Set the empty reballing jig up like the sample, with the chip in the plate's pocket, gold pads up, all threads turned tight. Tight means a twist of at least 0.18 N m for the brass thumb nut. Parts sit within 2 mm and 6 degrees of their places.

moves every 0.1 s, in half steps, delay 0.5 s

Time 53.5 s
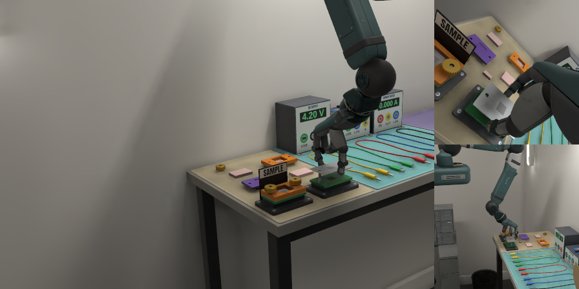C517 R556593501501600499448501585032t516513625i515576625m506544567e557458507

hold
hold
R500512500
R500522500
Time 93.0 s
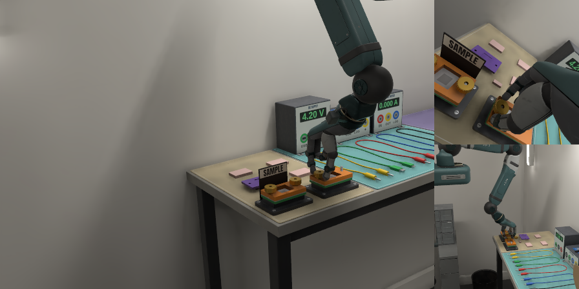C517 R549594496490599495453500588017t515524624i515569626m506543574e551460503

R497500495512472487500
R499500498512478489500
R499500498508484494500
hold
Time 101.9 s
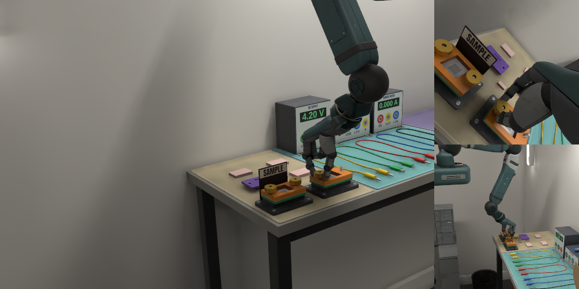C517 R549594496497600499442499582007t508531623i517562625m507543565e549460502

R508502500494530521500t520538481
R508502500495528524500
R509502499497528524500
R509502499497526524500t521538481
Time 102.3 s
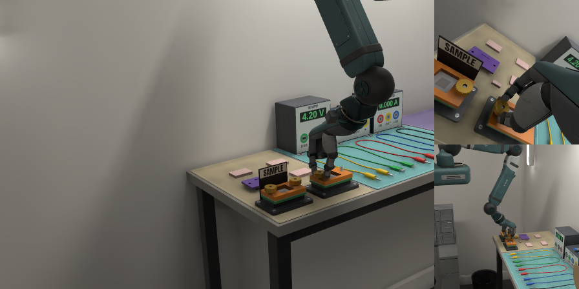C517 R549594496483598494462499593007t506532623i517562625m507545563e552462503

R509504499497524522500
R509504499499520518500
R506504500500514515500t522537480
R506504500500510508500
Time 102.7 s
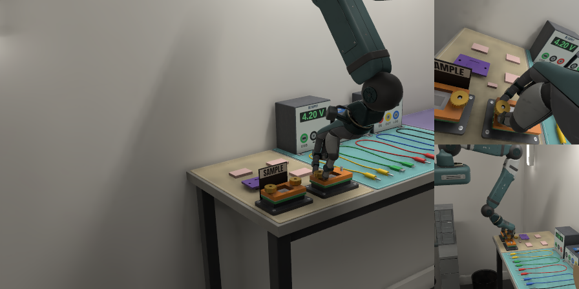C517 R549594496465594495483499599007t507532623i516562626m507545562e553466504

hold
hold
Rt518530487i505465482
Rt509512497i501486496
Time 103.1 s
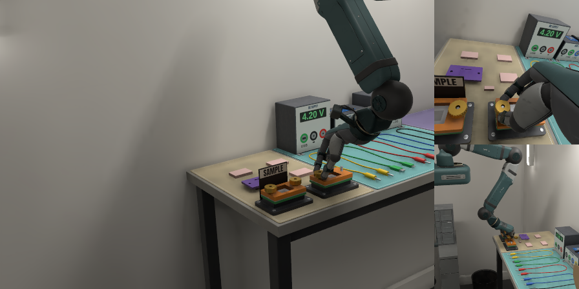C517 R550594496451587499498500600006t507533622i517563626m507545562e555472504

Rt500499500i500501500
Rt500497500i499503500
Rt500495500i500504499
Rt503483501i499513498m500499505
Rt506471502i499522498m500499506
R499502502t509469501i499516499m500501507
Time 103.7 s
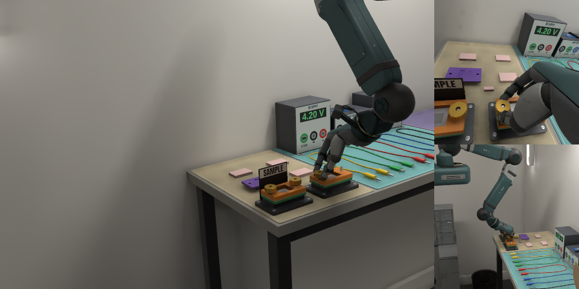C517 R550594495449586500501500600006t507534622i517565627m507545562e555473503

Rt507480500i499507500m500500506
Rt502498500m500500506
Rt499506501
Rt499507501
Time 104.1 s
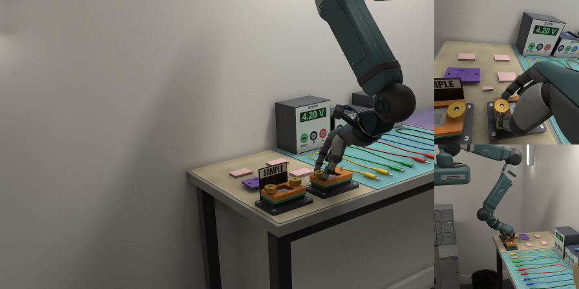C517 R550594496449586500501500600018t509526622i517574625m507544565e555473504

Ri500499500
hold
hold
hold
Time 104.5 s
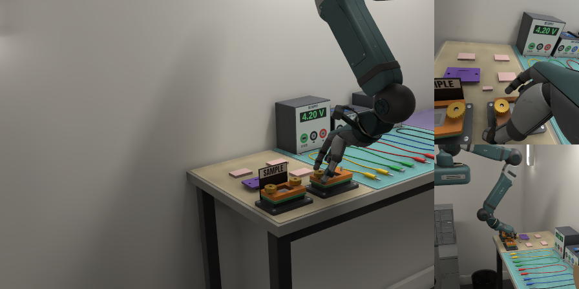C517 R550594496449586501501500600046t516503624i516585625m507544573e555474504

hold
R500492500
R500480500
R498470499501498498500
R498468499501496496500
R491478501500488487500
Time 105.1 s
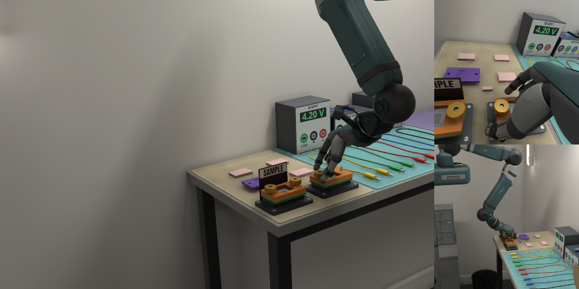C517 R550594496449586501501500600040t515509624i516584625m507544574e555474504

R486490504500480481500
R484496504501476477500
R482498503501474475500
R482498503499472475500
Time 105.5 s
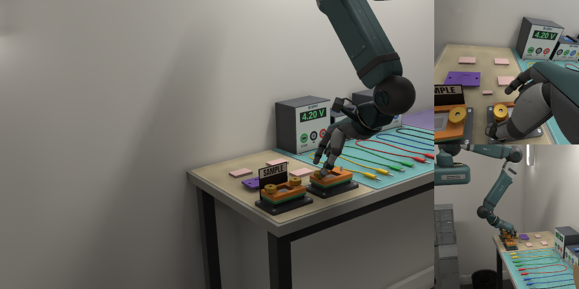C517 R550589496450587500500500600040t515509624i516584625m507544574e555470504

R482498503499472477500
R482498505501472477500
R482500505501470477500
R482500503499470477500
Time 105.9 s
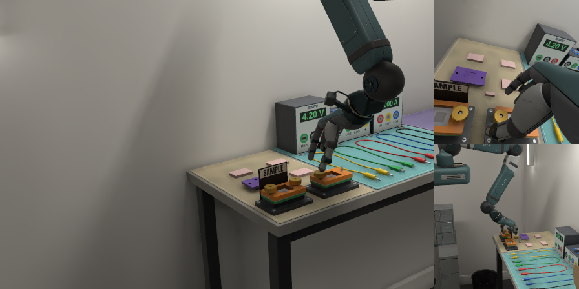C517 R548587496463593494485501599040t515509624i516584625m507544574e553461504

R482498503498470479500
R482498503498470480500
R484500504498470480500
R484500504498470480500
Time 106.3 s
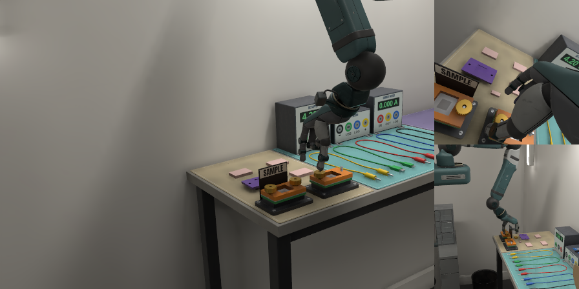C517 R545587497482598488465505593040t515509624i516584625m507544574e550453502

R483500501498468480500
R483500501500468481500
R483500501499468483500
R483500501497468482500
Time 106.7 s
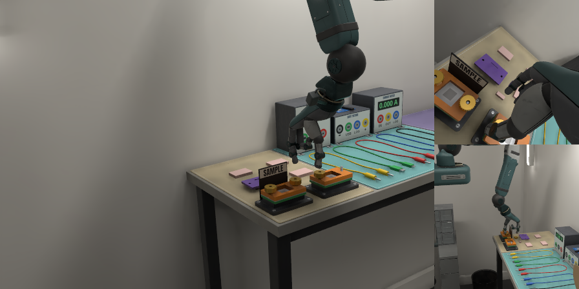C517 R542587498501599485446513583040t515509624i516584625m507544574e548446499

R482500503497468482500
R483500501497468482500
R483500501496466484500
R485500502496466484500
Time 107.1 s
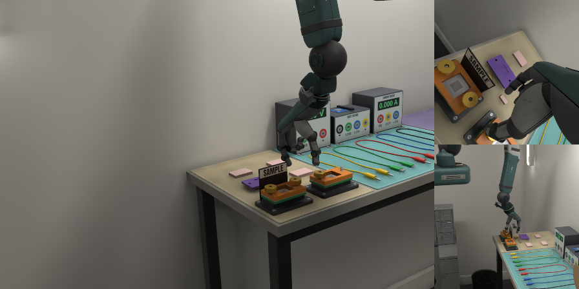C517 R539587498519597486430523568040t515509624i516584625m507544574e546442497

R485500502496468484500
R483500501494468486500
R483502501494466486500
R485502500494466486500
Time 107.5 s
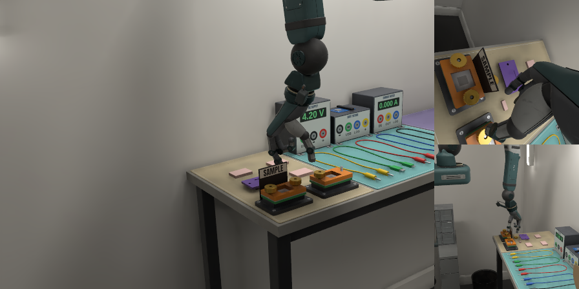C517 R536587499534593491419534548040t515509624i516584625m507544574e543440494

R485500500493466488500
R485500500493466488500
R487502500493468488500
R487502502493468489500
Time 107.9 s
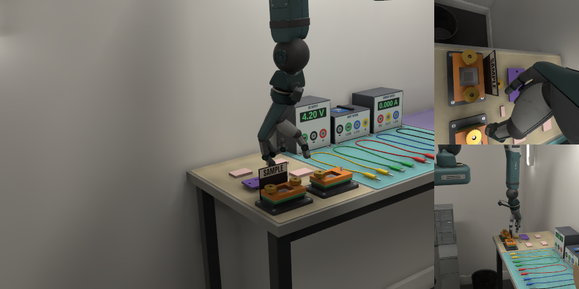C517 R533587500546589498415545526040t515509624i516584625m507544574e541439492

R487500502493470489500
R489500501494476492500
R494500500495484494500
R498500499499492498500
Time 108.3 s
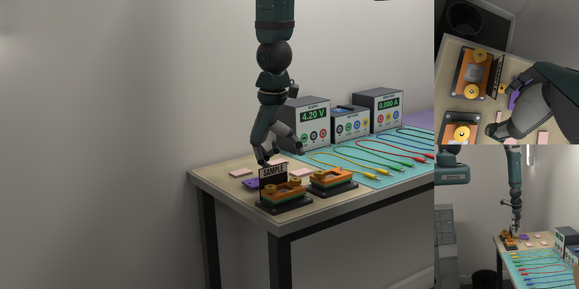C517 R531587500555584507416555501040t515509624i516584625m507544574e539441490

hold
R500500500500500500500
hold
hold
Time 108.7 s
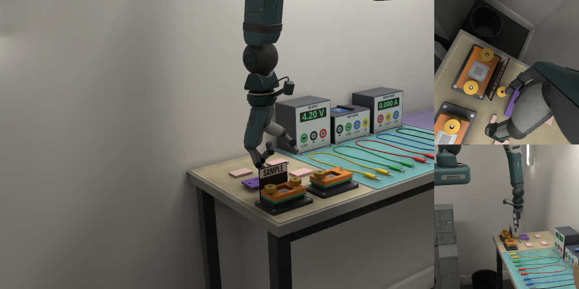C517 R528587501558580514422560482040t515509624i516584625m507544574e537443488

Rt500499501i500503501m499500504
Rt500492501i502510501m499504520
Rt500485500i504515500m498525542
Rt500482498i505514499m498549545
Rt500486498i504512498m499558531
Rm500540511
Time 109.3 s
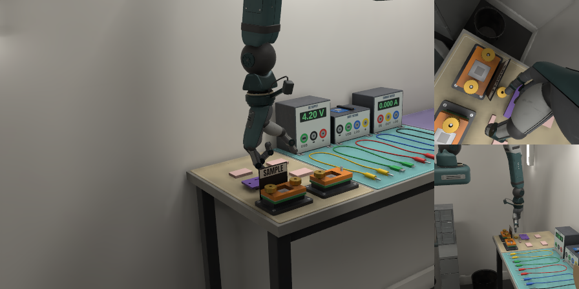C517 R528587501558580515423560480040t515509624i516584625m507544574e537443488

Ri501504499m500521501
hold
R500502500
R500516500
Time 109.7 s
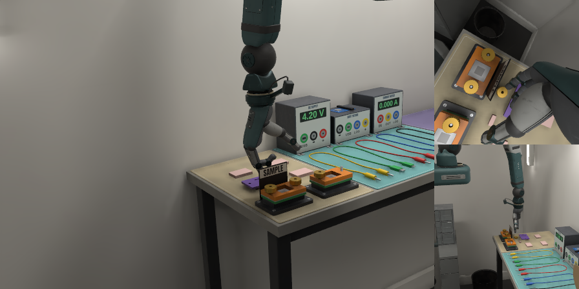C517 R528587501558580515423560480070t515496625i519598626m504563614e537443488

R504534501500498500500
R515534505
R527524508
R539510510
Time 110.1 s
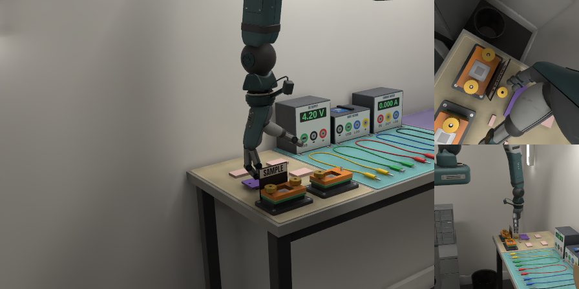C517 R528587501558580515423560480096t515488623i521606624m504605625e537443488

R545504510
R540500512
R534500511
R521500506
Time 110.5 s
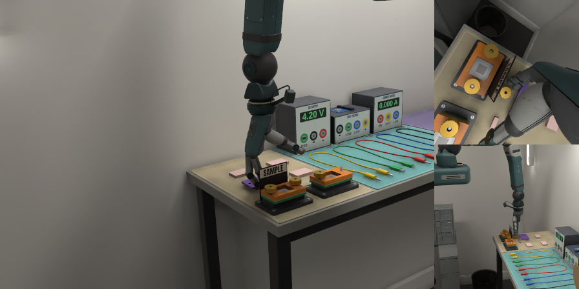C517 R529593501558580516423560479096t515488623i521606624m504606625e537448489

hold
hold
hold
R496484499500498500500
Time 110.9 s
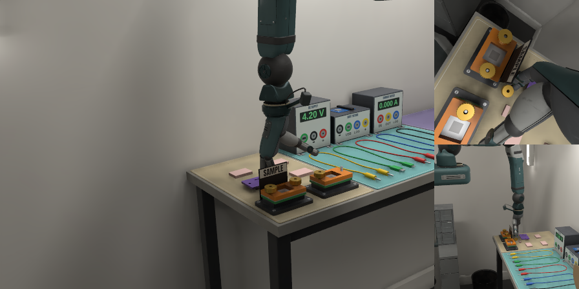C517 R538594503558580516423560479096t515488623i521606624m504606625e541448493

R494468498
R496464499
R499470498
R500482500
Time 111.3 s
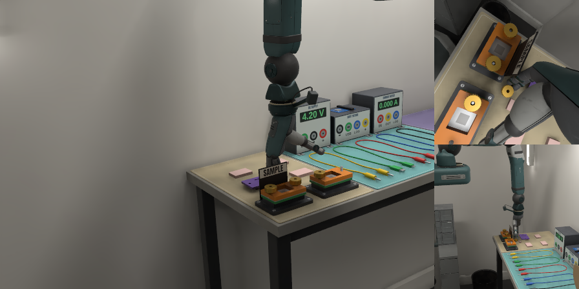C517 R541594504558580516423560479096t515488623i521606624m504606625e542448495

hold
hold
R500500500
hold
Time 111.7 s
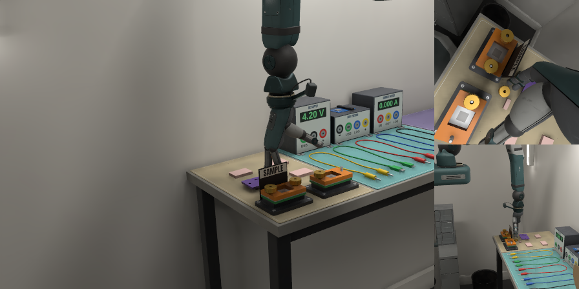C517 R540589504558580516423560478096t515488623i521606624m504606625e542443494

Ri499500500m500493500
Ri497500500m500467495
Ri495500500m501444473
Ri495500500m502447456
Rm501469459
Rm501491474
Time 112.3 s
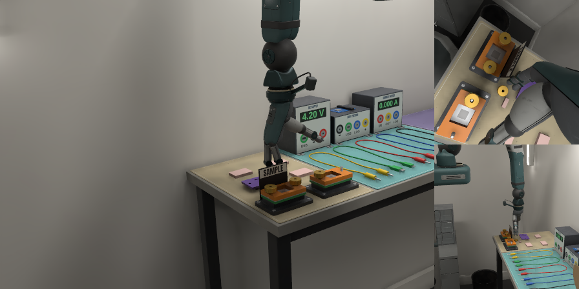C517 R540587504558580516423560478096t515488623i521606624m504606625e542441493

Rm501498489
Rm500500494
hold
Rm500500499
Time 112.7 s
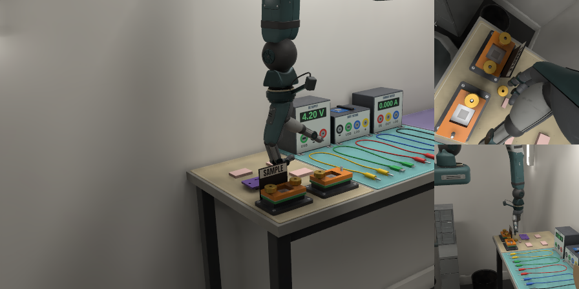C517 R540587504558580516423560478076t515488623i517605624m505553602e542441493

hold
hold
hold
hold
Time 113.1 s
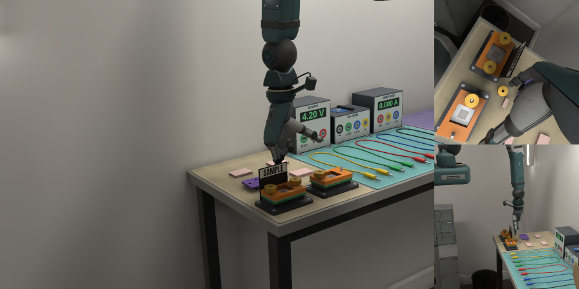C517 R540587504558580516423560478072t515488623i515606624m506544576e542441493

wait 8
R500478500t500505501i500490502
R500454500t500511502i500482502
R500438500501504502500t500512501
R498432499505510506500t500513500i500488500
R498440499508518509500t500510500i500489500
R496458499509524511500t500511500i500489500
R496476501510526514500t500512500i500489500
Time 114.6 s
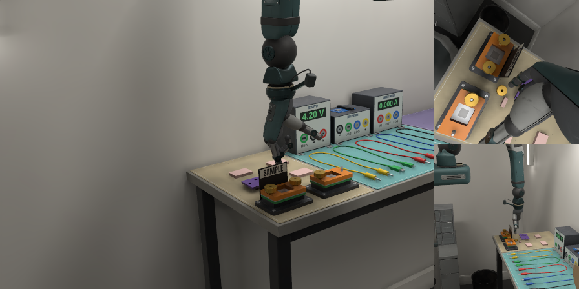C517 R540584504558580516423560478067t515490624i515601625m506544574e543439493

R496490501512528516500t500511500i500489500
R496498499511530518500t500510500i500495500
R496500499511528518500t500509500i500495500
R496498499509528517500t500502499i500494499
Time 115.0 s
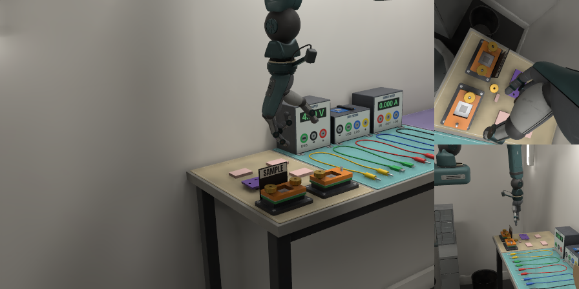C517 R539571504555582515418557489043t515505625i515583626m506544574e545426490

R496498499509528519500t501514497i502481495m500500498
R496500501508528521500t500504499i500495499m500500499
R498500499508528521500t501516497i501487497m500500498
R498498499506528521500t499497501i498510502m500500501
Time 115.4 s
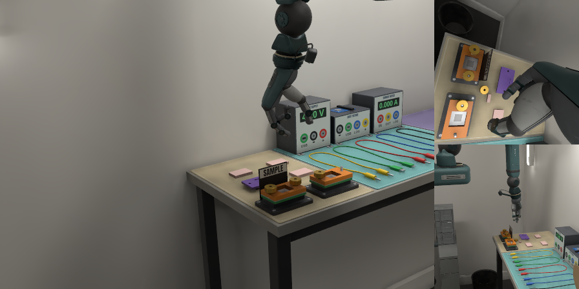C517 R538569503547587511412546512025t515518625i515572626m506544574e547422489

R496500499506526523500i499509502
R497506497506524523500t499492502
R499514498506524523500
R498530499504524522500
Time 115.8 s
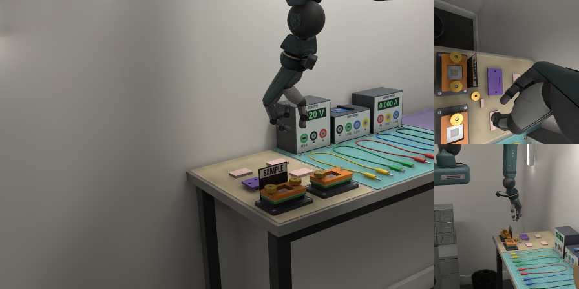C517 R536569503536593508411531533010t516527623i516561623m506544573e547422490

R498548499504520522500
R498564499503516518500
R500572500503510511500
R500572500502506507500
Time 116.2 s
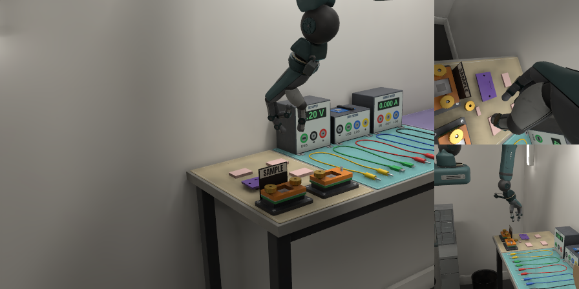C517 R535569503521598506416515552017t515525624i515569625m506544574e547424491

R501568498501504504500
R501558498
R500544500
R500524500
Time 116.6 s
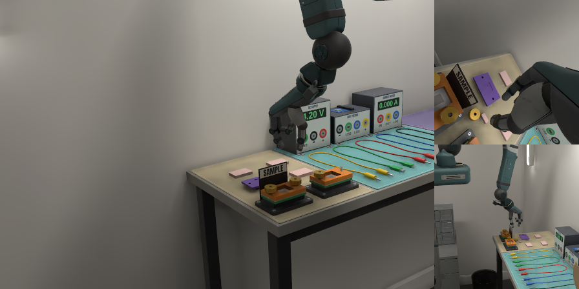C517 R534581503508599506423502563018t515523624i515569626m506544574e545438495

hold
hold
hold
hold
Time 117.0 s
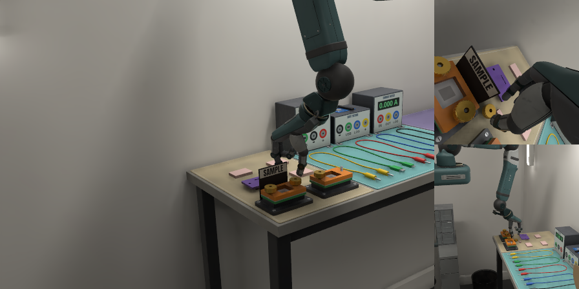C517 R534595503506600507424500565018t515523624i515569626m506544574e543454496

R500514500502496499500
R498528499503494497500
R498530499
R500522500
R502512501
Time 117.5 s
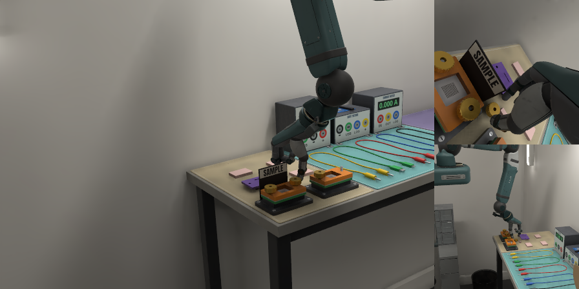C517 R534597503506600507424500565018t515523624i515569626m506544574e543457496

hold
hold
Rt501506500i500495500
hold
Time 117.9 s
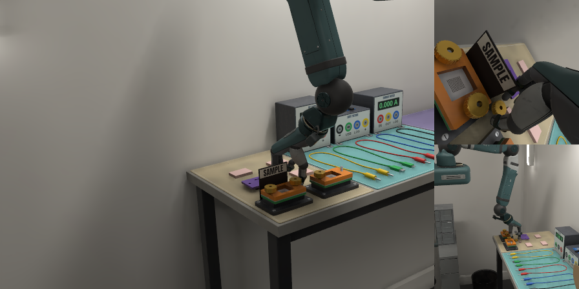C517 R534602503507599508422500563018t515523624i515569626m506544574e543462496

Rt500505500i500494500
Rt500504500i500494500
Rt500502499i500496499
Rt501507498i501492498m500500498
Rt501512496i502488496m500500497
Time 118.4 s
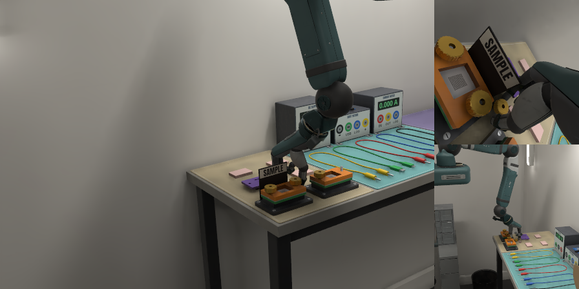C517 R534603503507599508422500563015t515526624i515568626m506544574e543463496

Rt501514496
Rt501514496i502487496m500500497
R500494500m500500497
R500486500t501513497m500500497
